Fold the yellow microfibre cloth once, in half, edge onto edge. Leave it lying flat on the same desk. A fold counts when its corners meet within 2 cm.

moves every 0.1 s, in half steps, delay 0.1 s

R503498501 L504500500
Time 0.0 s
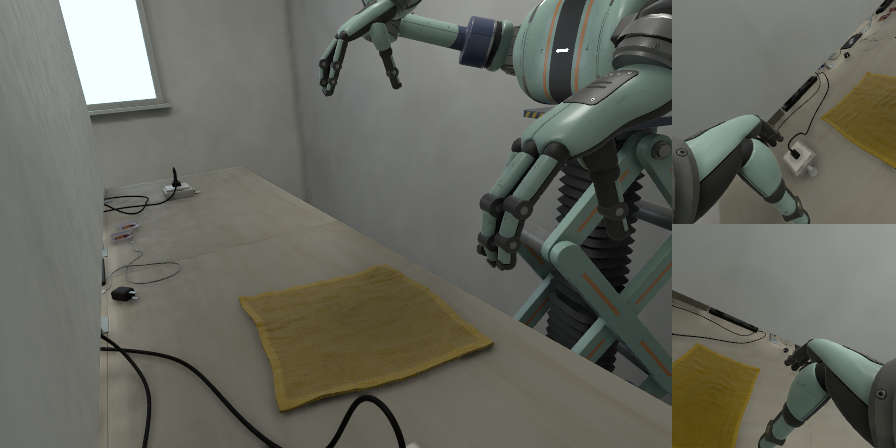C519 R515505441500600499401500484096t515488623i521606624m504606625r487607622e536471527 L547535334500600499599500515096t515512623i521394624m504394625r487393622e639535329

Lm500502500
L504498500i498500500m500519499r500511501
Li496500500m500544485r500542494
Li495500500m501556462r502564467
Lm502542456r503552448
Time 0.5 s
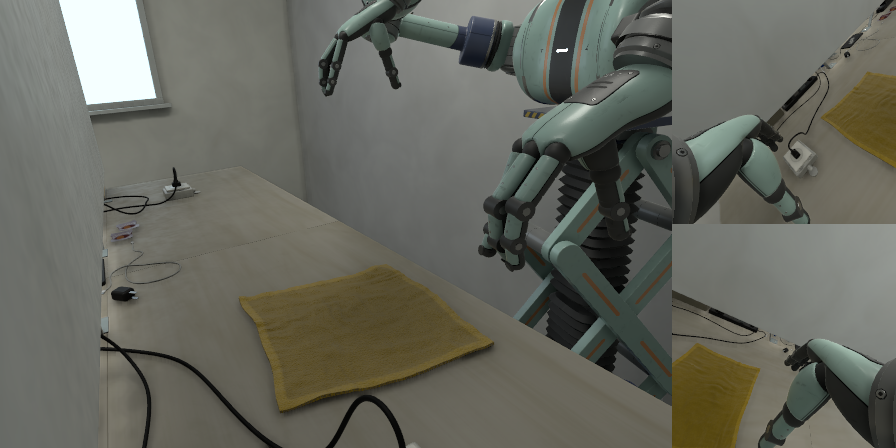C519 R515505441500600500401500484096t515488623i521606624m504606625r487607622e536471527 L547535334500600499599500515092t515512623i519394624m504415623r487408622e639534329

Li498500500m502519468r503525455
Lr501504475
Lm501502493
Lm500500495r500500496
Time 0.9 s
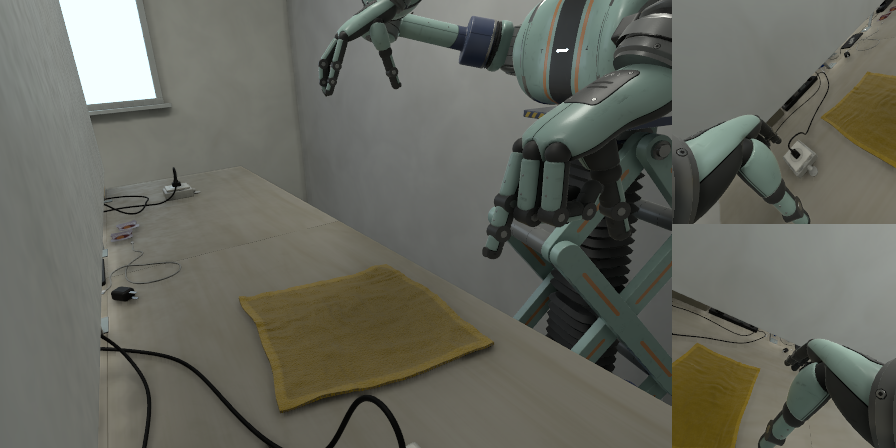C519 R515505441500600500401500484096t515488623i521606624m504606625r487607622e536471527 L547535334500600499599500515071t515512623i516395624m506456579r490460570e639534329

Rm500498500
Ri498500500m500481499r500489501
Ri496500500m500456485r500458494
Ri495500500m502444462r502436467
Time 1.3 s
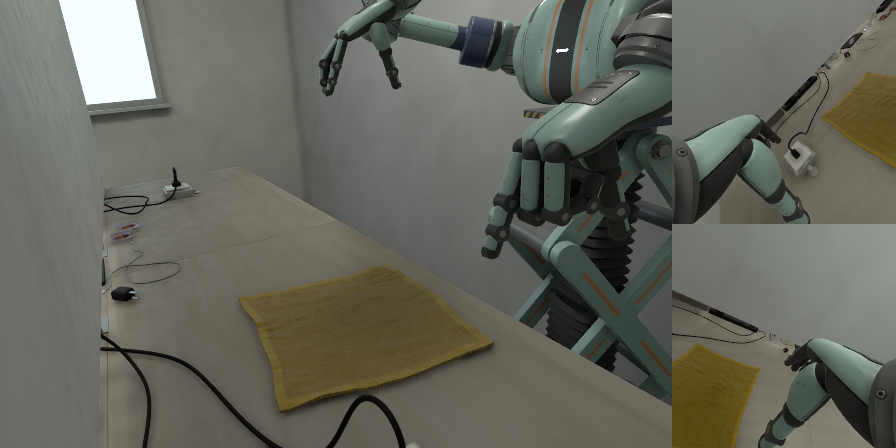C519 R515505441500600500401500484096t515488623i521606624m504605625r487606622e536471527 L547535334500600499599500515072t515512623i516395624m506456574r490460567e639534329

Rm502458456r503448447
Ri498500500m502481468r502476456
Rr501496478
Rm500498493r500499493
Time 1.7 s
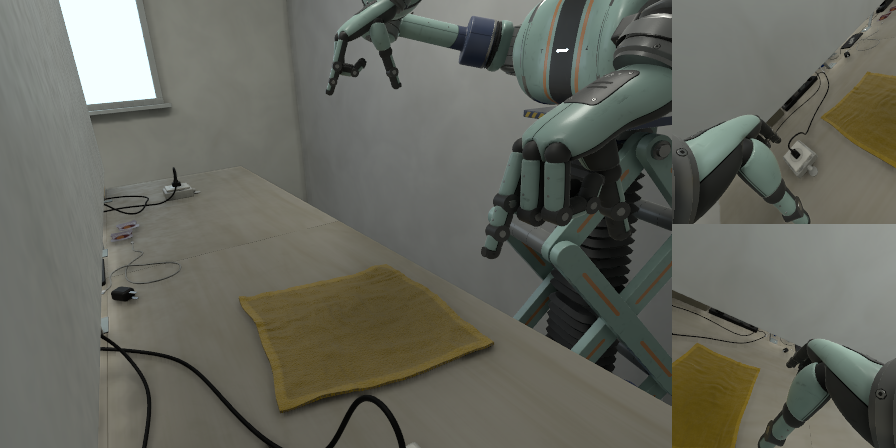C519 R515505441500600500401500484071t515488623i516604624m506544582r490540575e536471527 L547535334500600499599500515072t515512623i516395624m506456574r490460566e639534329

Ri499500500m500500495r500500495
R505506502t500503501i499496501 L505502507t500496501i500503501
R507518506500498500500t500507501i500493501 L505506517500498500500t500493502i499507502
R507532512t500510501i500490501 L505512528t500490501i500510501
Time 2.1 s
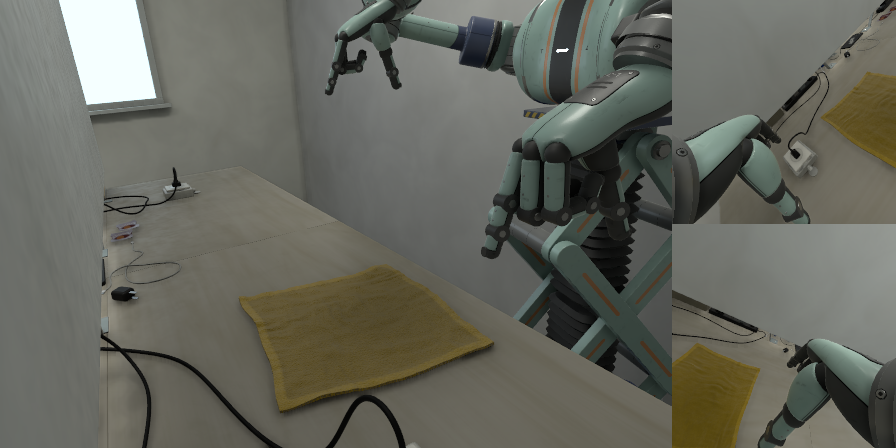C519 R515505441500600500401500484071t515488623i515604624m506544575r490540567e536472527 L547535334500600499599500515071t515512623i516395624m506456574r490460566e639534329

R507544517499496503500t500511500i500490500 L505518539501496497500t500489501i500511501
R508554516499494503500t500510500i500490500 L506524547503496497500t500489500i500510500
R508562516500494500500t500510500i500490500 L505526552501494497500t500490500i500510500
R508564516500494500500t500511500i500489500 L506530553501494497500t500491500i500511500
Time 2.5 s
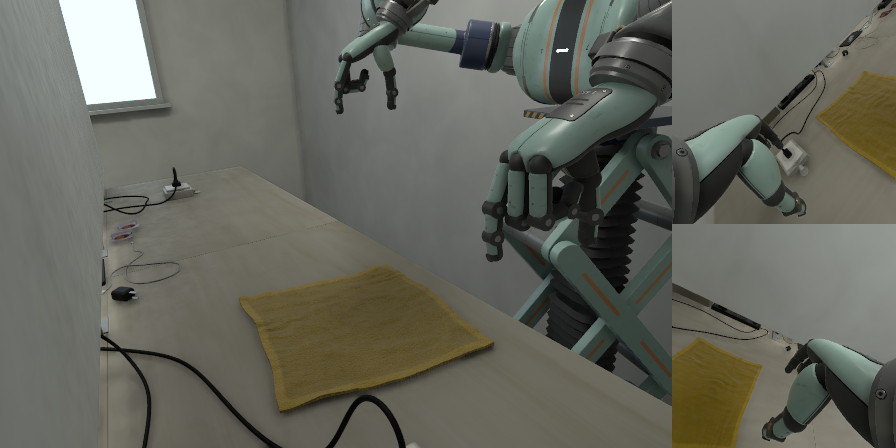C519 R516515444499600499402499481051t515501624i515591625m506544574r490540566e535477532 L547539342501600500598499518051t515499625i515408626m506456574r490460566e639536330

R508566516501494502500t500512500i500489500 L506532553501494497500t500490500i500510500
R508568516501494502500t500512500i500489500 L505534552503494497500t500491500i500510500
R508568516498494501500t500511500i500489500 L505534552502494495500t500491500i500511500
R508568514498494501500t500509500i500489500 L505536550503494497500t500491500i500511500
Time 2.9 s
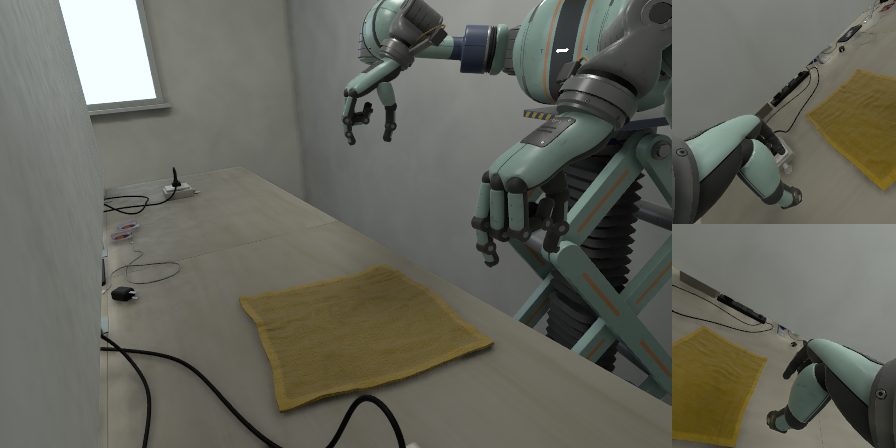C519 R517530447498600500403498477031t515514624i515578625m506544574r490540566e535485536 L547546354504600501597496523033t515487625i515421626m506456574r490460566e638538331

R507568512501494502500t500508500i500496500 L506538547501494497500t500491500i500506500
R508568510501494502500t500507500i500496500 L506540547501494497500t500491500i500506500
R507568508498494501500t500503500i500496500 L507542545501496497500t500495499i500508499r500499499
R506568510498494501500t500503500i500496500 L506544543503496497500t501482495i502522494m500500497r500500498
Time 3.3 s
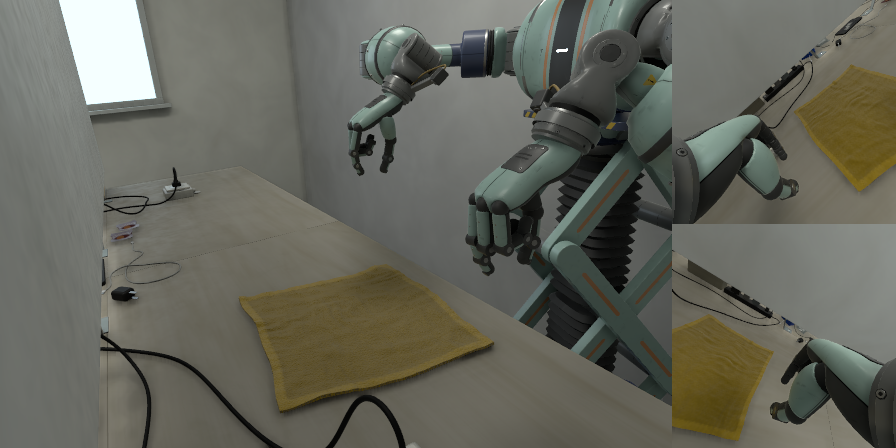C519 R517545450497600499404497472017t515525624i515570625m506544574r490540566e535494540 L548554364507600502596493527018t515477625i515431626m506456574r490460566e635541333

R506568510501494502500t500510498i501490498m500500499r500500499 L505544539503494497500t500498500i500501500m500500501r500499500
R506568509501494502500t500501500i500499500m501500500 L504546537501494497500i499495501m500500501r500500501
R505568507501494502500t500505499i500494499m501500500 L503550535500494496500
R504568505499494503500t500496501i499504501m500500501 L504554533500494496500
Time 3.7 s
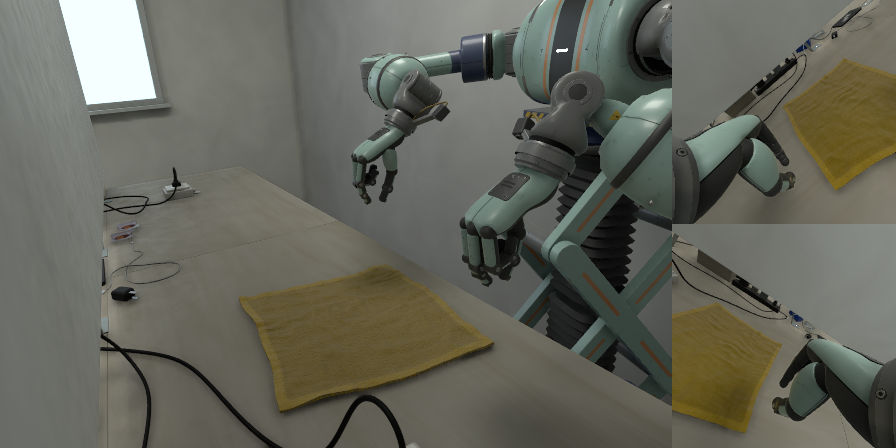C519 R518560452496600499405496468006t515532624i516562624m506544574r490540566e536503543 L548564373509600503595491531007t515470624i516439625m506456574r490460566e633548337

R504568505r500500501 L505554528501494497500
R507564506500496500500 L505552524501494497500
R506556504500494500500 L504546520501494497500
R503546503 L503538514501496497500
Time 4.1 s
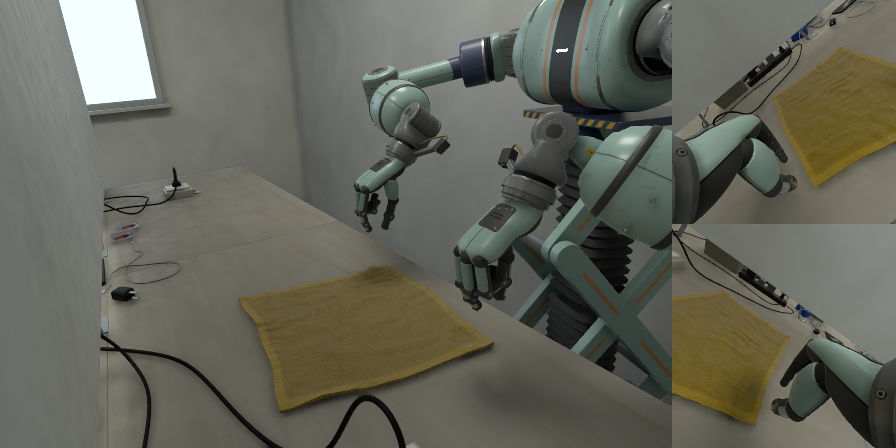C519 R518575453496600498407495465011t515528624i515565625m506544575r490540566e537511544 L549576380512599504593488535012t515472625i515435625m506456575r490460566e632554342

R503536503499496503500 L504530509
R504520500 L504518505500498500500
hold
hold
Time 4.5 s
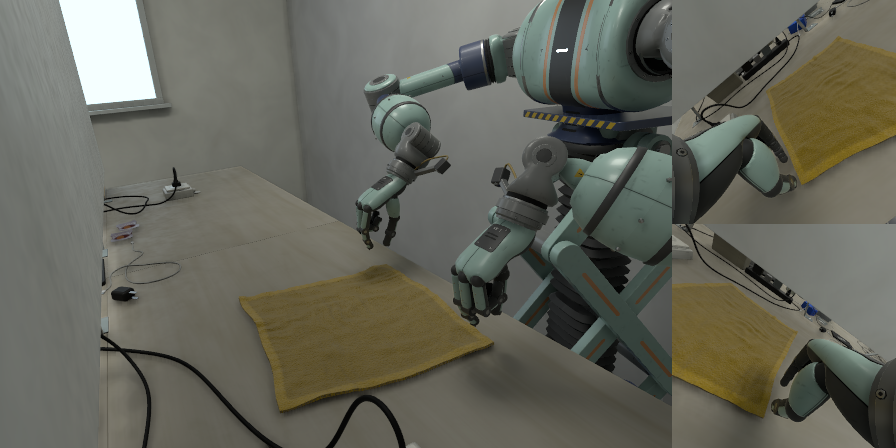C519 R519583454495600498408494462012t515528624i515565625m506544575r490540566e539516545 L549583382513599505592486537012t515472625i515435625m506456575r490460566e634557345

hold
hold
hold
R504498500
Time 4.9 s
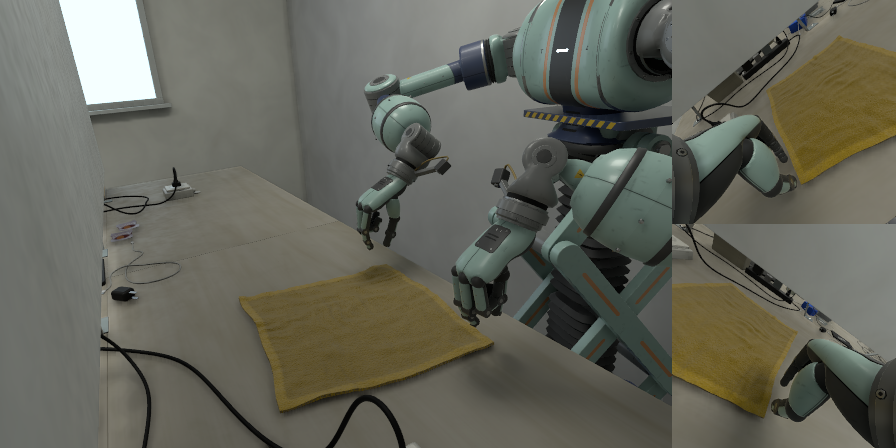C519 R519583453495600498408494462012t515528624i515565625m506544575r490540566e538516545 L549583382513599505592486537012t515472625i515435625m506456575r490460566e634557345

L504498500
hold
hold
Lt500499500
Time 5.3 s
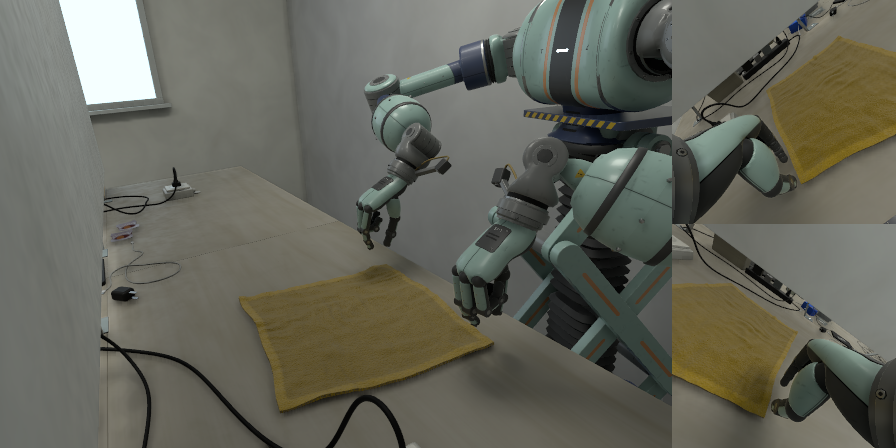C519 R519583453495600498408494462012t515528624i515565625m506544575r490540566e539516545 L549583382513599505592486537012t515472625i515435625m506456575r490460566e634557345

R505508496t500498500i500502500 L501510502498500505500t500501500i500498500
R507526491 L499526509495500515500
R506538489 L498536512493500520500
R506542493 L501540508493500520500
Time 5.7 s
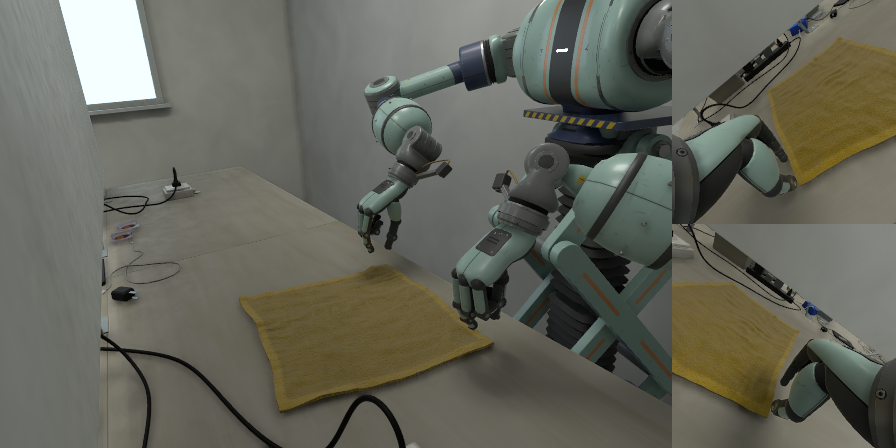C519 R519586452495600498408494462013t515527624i515567625m506544575r490540566e539518544 L548586383508600503592491538013t515473625i515434625m506456575r490460566e636558345

R505536496 L504536505493500516500
R504528499 L504526505496500510500
R502518499 L503516501497500508500
R503510501 L502510499
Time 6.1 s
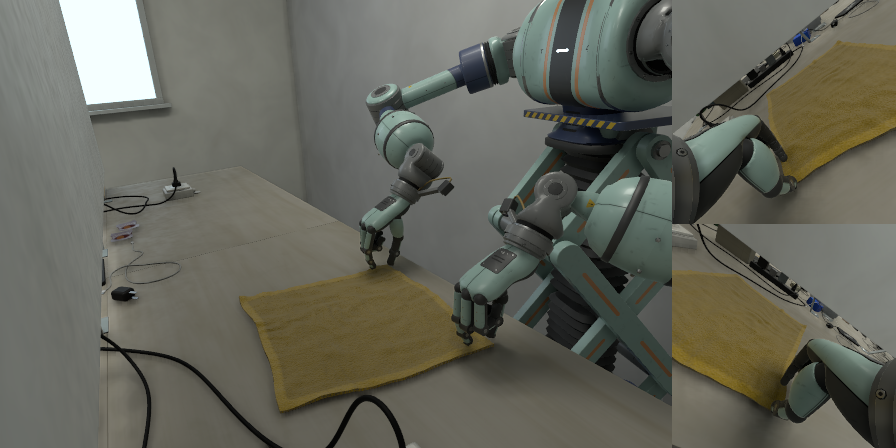C519 R520593451495600498408494462014t515526624i515567625m506544575r490540566e539523542 L548593384497600499593504538013t515473625i515433625m506456575r490460566e643560348

R503506501 L504506500
R503506501 L504506500
Lt500501500
L502504499
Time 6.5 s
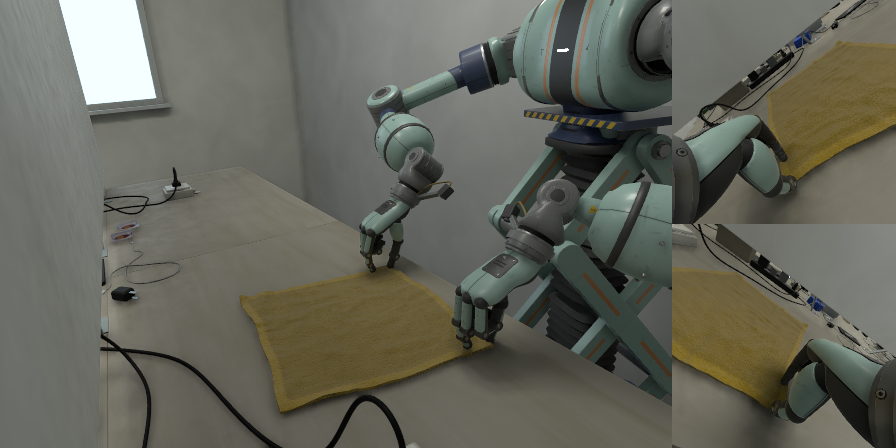C519 R519595451495600497408494462014t515526624i515567625m506544575r490540566e540523542 L548595384495600498592506538013t515472624i515433625m506456575r490460566e644560348

Lt500502500
hold
Rt501500500 Lt500501500
Rt501504500i500497500 Lt500497500i500503500
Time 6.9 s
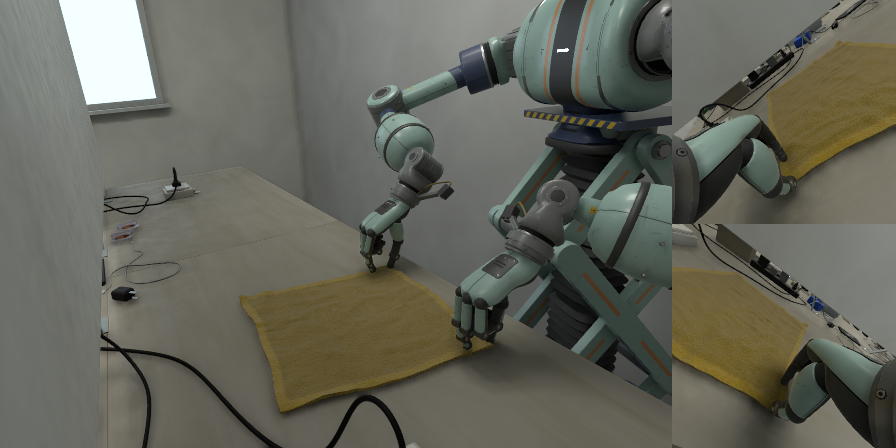C519 R520595451495600497408494462014t515526624i515567625m506544575r490540566e540523541 L548595384495600498592506538013t515473624i515433625m506456575r490460566e644560348

Rt500505500i500495500 Lt500496500i500505500
hold
Rt500504500i500495500 Lt500496500i500505500
Rt500504500i500495500 Lt500497500i501506500
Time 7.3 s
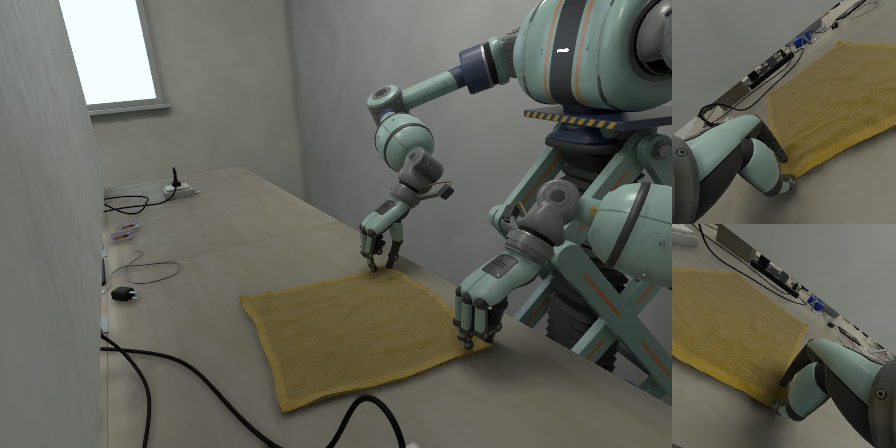C519 R520595451495600497408494462009t515530624i515564626m506544575r490540566e540523541 L548595384495600498592506538008t515470624i515436626m506456575r490460566e644560348

Ri500495500 Lt500497500i501506500
Rt500504500i501494500 Lt500497500i501507499
Rt500504500i501494500 Lt500496500i501507499
Rt500504500i501493500 Li501506500
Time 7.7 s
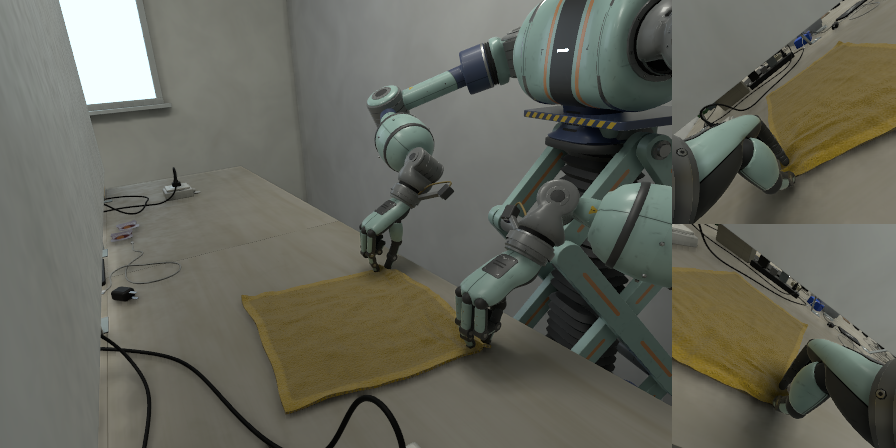C519 R520595451495600497408494462003t515533624i516559626m506544575r490540566e540523541 L547595384494600498592506538003t515466624i516441626m506456575r490460566e644560348

Rt500504500i501493499 Lt499496500i500505500
Rt500504500i501493498 Lt500496500i501506499
Rt500505500i501493498 Lt500495500i501507498
Rt500502500i501495499 Lt500494500i501503500
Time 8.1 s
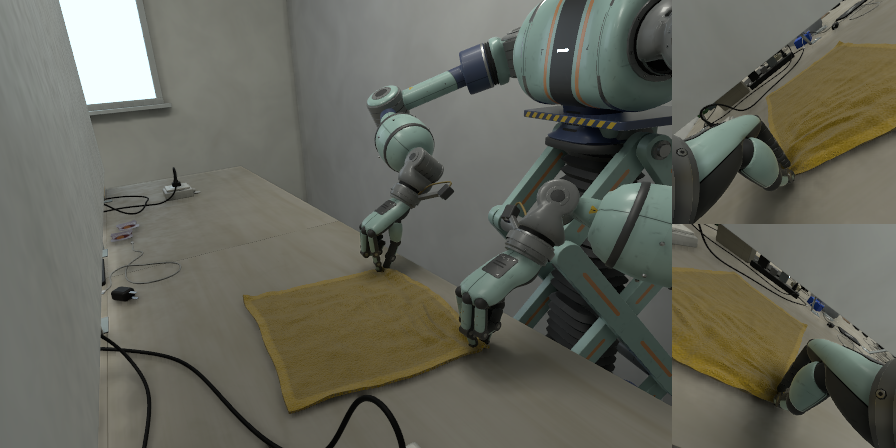C519 R520595451495600497408494462000t515536625i516553626m506544575r490540566e540523541 L547594384494600498592506538000t515464625i516446626m506456575r490460566e644560348

Rt502517494i503482493m500500498r500500498 Lt499496499i500503499
Rt504532484i507466482m500500497r500500497 Lt501481493i503520492m500500498r500500498
Rt506542476i509459473m500500497 Lt504467484i507535482m500500497r500500497
Rt506544476i508459472m500500497r500500497 Lt505458475i508544472m500500497
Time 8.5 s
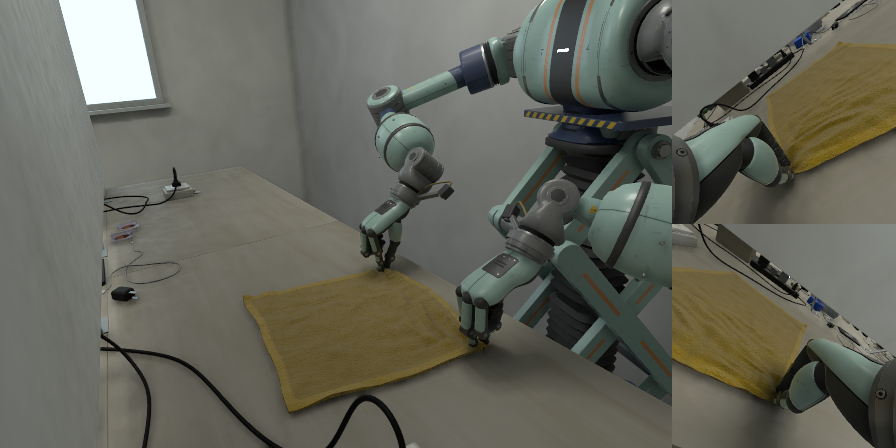C519 R520595451495600497408494462000t515537625i518550625m506544573r490540565e540523542 L548594384494600498592506538000t516462625i517445626m506456574r490460566e644560348

Rt506543476m500500497r500500497 Lm500500497r500500497
R501498504m500500497 L502500499501500497500m500500497r500500497
R501490502m500500497r500500497 L502490499t506459476m500500497
R500474500m500500497 L501472497502500495500i509543472m500500497r500500497
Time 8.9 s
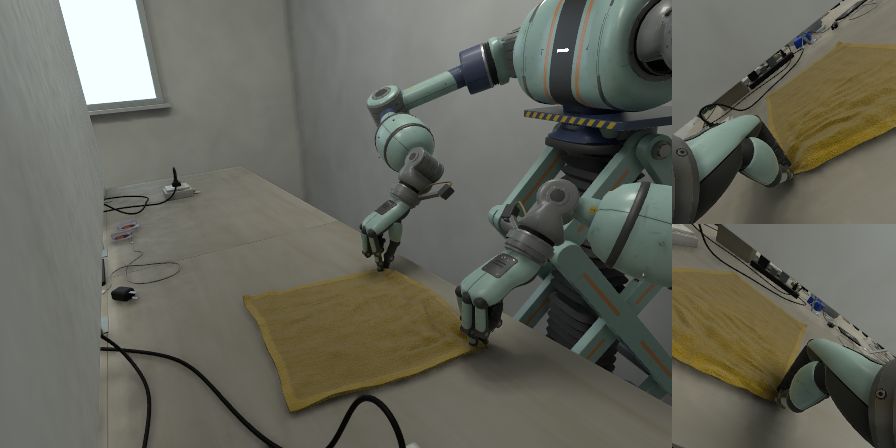C519 R520595451495600497408494462000t515538625i517551626m506544569r490540561e540523542 L547594384495600498593505538000t515461625i517447626m506456570r490460562e644560348

R500454500m500500497r500501497 L499454498502500493500t506458476m500500497
R497434499m500500497r500501497 L494436496503500492500m500500497r500499497
R492420497502500499500m500500497 L489422494504500490500m500500497r500499497
R486414493r500501498 L484414491506500487500m500500497
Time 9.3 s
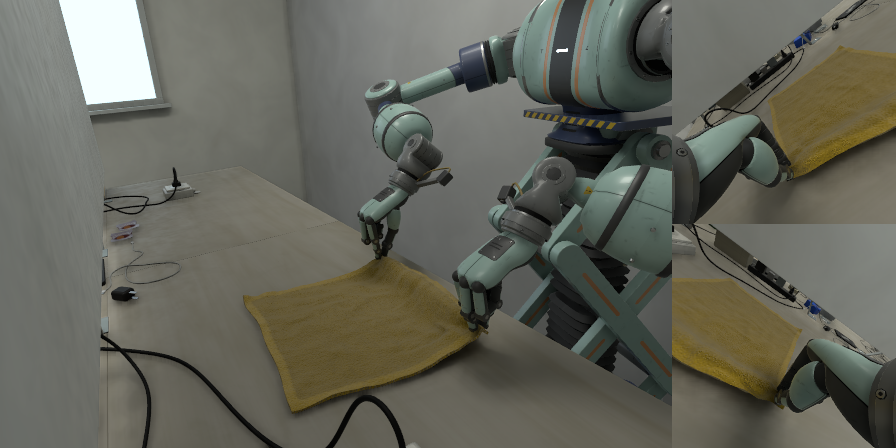C519 R519586451495600498408494462000t515539625i517552626m506544566r490541558e538518543 L547586384500600500593500538000t515461625i517447626m506456566r490459559e638559347

R481414490m500501498 L478414489506500487500r500499498
R479422491r500502499 L476422488504500488500m500499498
R479434491 L476434488504500490500r499499499e417466486
R482448492 L479448491503498492500r499499500e434452475
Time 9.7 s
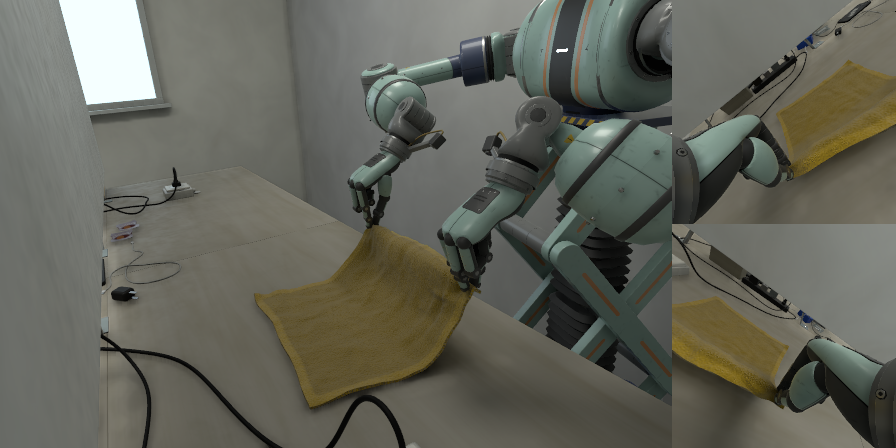C519 R515568449495600498408495462000t515539625i517552626m506545563r490542556e536507542 L543568382509600503592491537000t515461625i517447626m506456563r490458556e622556346

R487462494 L486462491502498495500e452454476
R492476497 L491478495e469470487
R497492499500502500500 L499492498
hold
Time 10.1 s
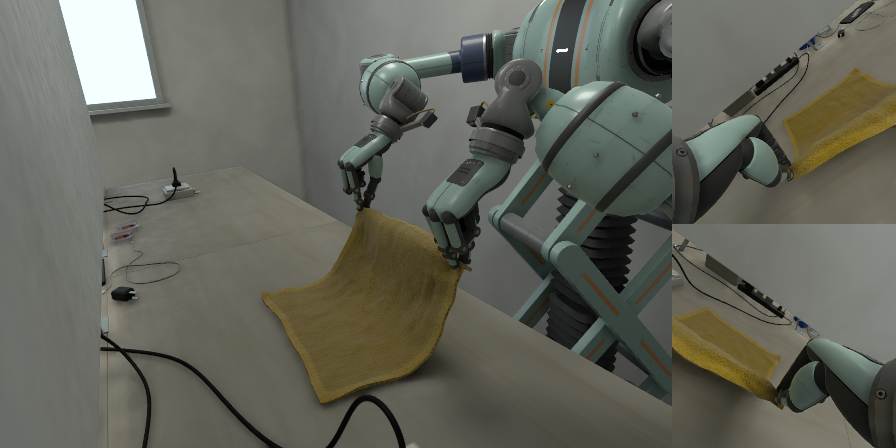C519 R511560448495600498408495462000t515539625i517552626m506545563r490543556e535502542 L539560380513599505591486538000t515461625i517447626m506455563r489457556e614547340

hold
hold
hold
hold
R505500502
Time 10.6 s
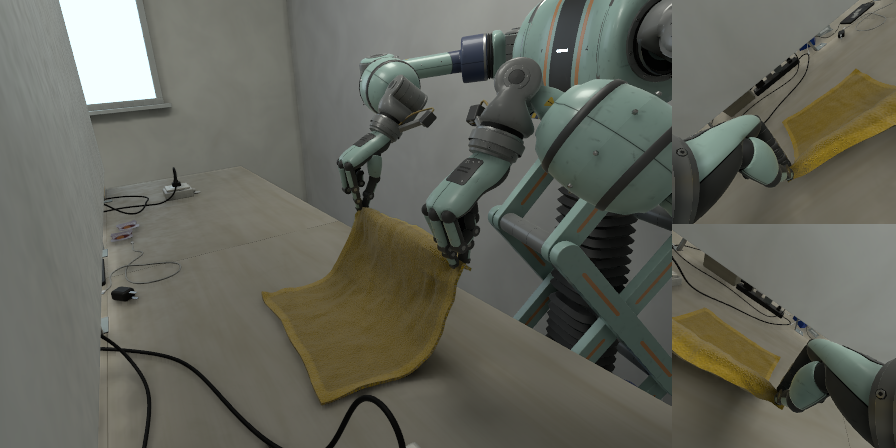C519 R511560448495600498407495463000t515539625i517552626m506545563r490543556e535502541 L539559380513599505591486538000t515461625i517447626m506455563r489457556e614547340

hold
hold
R500500500 L499500498
R490504496 L491502495499500503500e487492499
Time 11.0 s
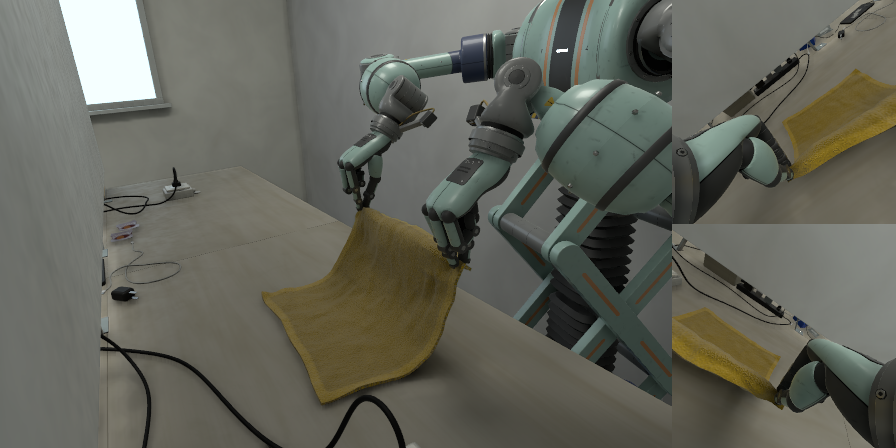C519 R511560448495600498407495463000t515539625i517552626m506545563r490543556e535502542 L539559380513599505592486538000t515461625i517447626m506455563r489457556e614547340

R479508491499498503500 L481508490498500505500e486482493
R464514486498498505500 L466514485497500508500e486488497
R452520482498500507500 L456520481496500510500
R444526477498500507500 L449526479494498513500
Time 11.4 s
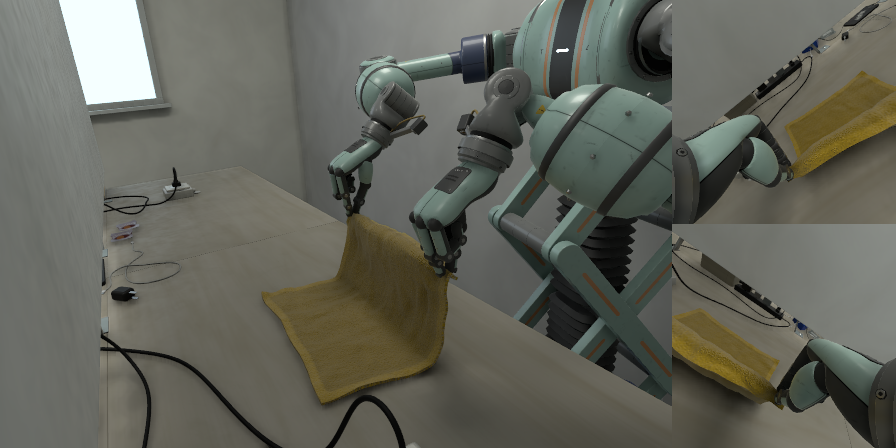C519 R504562446493600497408492462000t515539625i517552626m506545563r490543556e535503540 L532562378509600503592491538000t515461625i517447626m506455563r489457556e613544338

R439530477497498508500 L444532477493498516500
R437534478495498509500 L444536477493500516500
R439536477495498509500 L445540476493500516500e484530530
R442540478497500508500 L446544478493498516500
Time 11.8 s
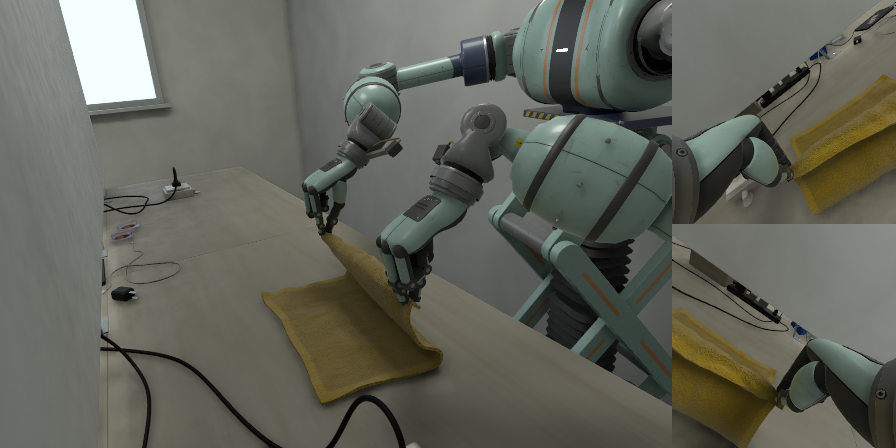C519 R490569440488599495409487461000t515539624i517552626m506545563r490543556e534508535 L519569373499600499592502539000t515461625i517446626m506455563r489457556e612546340

R444544479497500510500 L449546479494498517500
R446548478497498510500 L451548481494500517500
R450550481495498509500 L456550481493500516500
R455546485495500509500 L462548485493498514500
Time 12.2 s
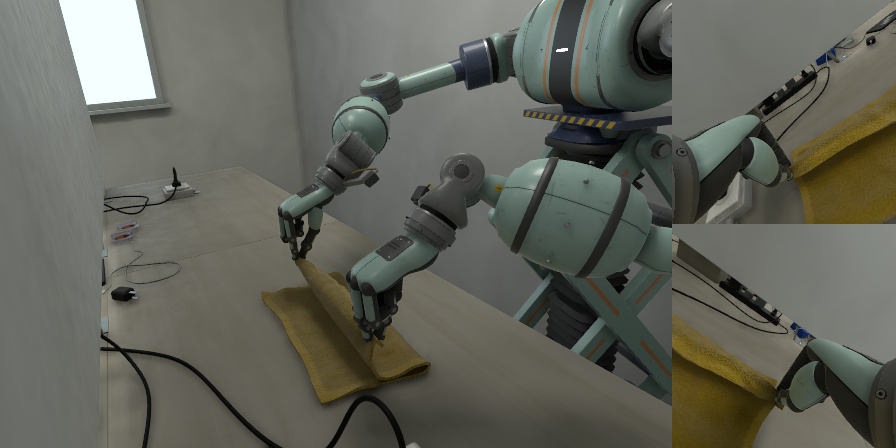C519 R477579435482598493410481461000t515539624i517552626m506545563r490543556e534514527 L507579368487599495591514539000t515461625i517446626m506455563r489457556e612552345

R464542486497500508500 L469544487494498513500
R472534490498500505500 L477536490496500512500
R482528492498500505500 L484528491497500510500
R490518496 L490520496
